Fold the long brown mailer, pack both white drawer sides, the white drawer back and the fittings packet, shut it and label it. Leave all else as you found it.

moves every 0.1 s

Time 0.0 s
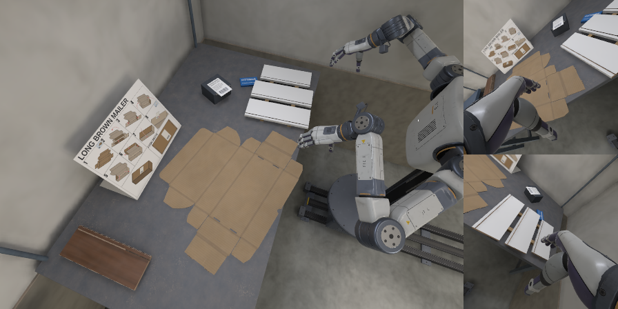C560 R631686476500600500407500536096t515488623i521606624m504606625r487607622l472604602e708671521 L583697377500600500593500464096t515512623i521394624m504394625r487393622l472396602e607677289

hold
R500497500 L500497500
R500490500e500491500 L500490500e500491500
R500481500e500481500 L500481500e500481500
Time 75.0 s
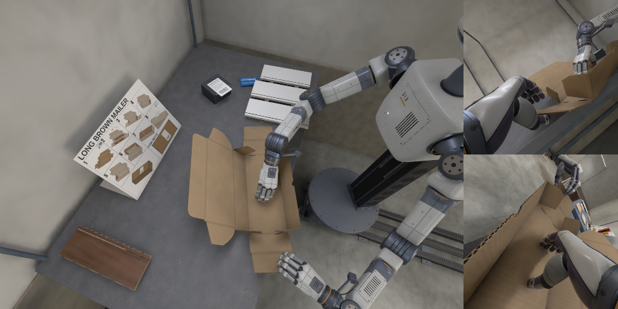C560 R536741350474597498502498400080t515499624i520593625m504594625r487594621l473594608e592704440 L549726278440562551547579460035t515479625i521429626m504428625r488428622l472426609e650726288

L493477512500504500500
Rt501501500i504503500 L493478514499507501500
L493480516499509502500t500497499
L492482517499510501500
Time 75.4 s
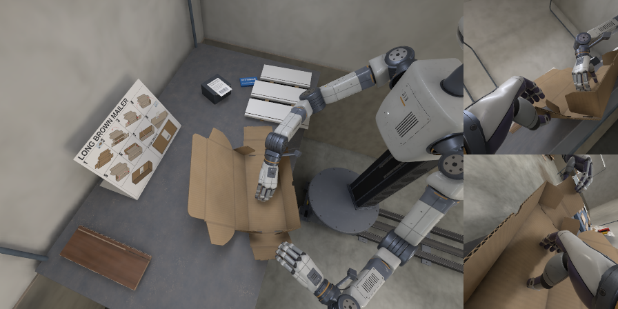C560 R536741350474596498502498400080t515499624i521594626m504594625r487594621l473594607e592704440 L547717284445561556541579454035t515479624i521429626m504428625r488428622l472426609e646724287

L493483519499510501500
L493483520498510501500t500497500
L493484521498510502500
L492486522498510502500
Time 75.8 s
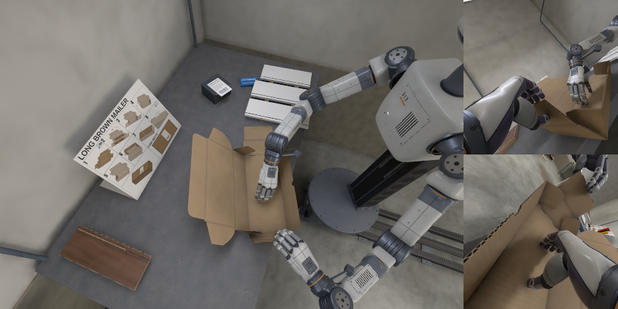C560 R536741350474596498502498400080t515499624i521594625m504594625r487594621l473594607e592704440 L545709293452562562532578446034t515478624i521429626m504428625r488428622l472426609e640721287

Ri504503500 L492489524498509501500
L492491524498509501500
L492493524498509501500
L492497523497511501500
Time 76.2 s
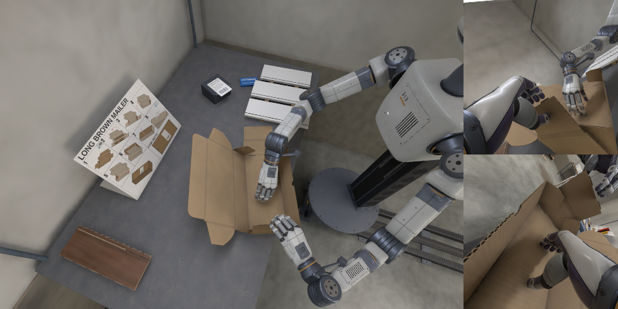C560 R536741350474596498501498400080t515499624i521594626m504594625r487594621l473594607e592704440 L543705304460564566523577440034t515477624i521429626m504428625r488428622l472426609e634719288

L491501521495513501500
L491504519494514502500
Ri503504500 L492508518494514502500
L492512517493515502500
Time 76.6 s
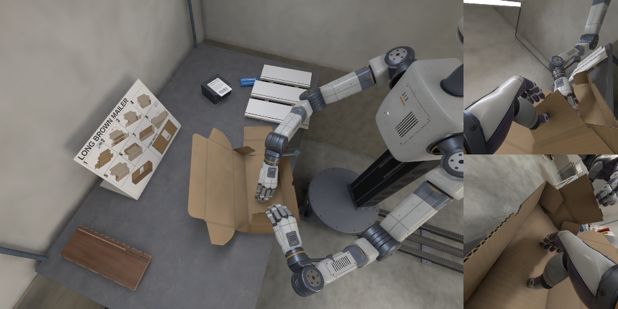C560 R536741350474596498501498400079t515500624i521594626m504594625r487594621l473594607e592704440 L541707312471569567508571430033t515476624i521429626m504428625r488428622l472426609e625713290

Rt500500501 L492514515493515502500
L493516512492515503500t501500500
L494516510492514503500t500499500i500501500r500503500l500503500
Ri502504499 L495513506491508501500t500496499i500505499m500502499r500507500l500507500
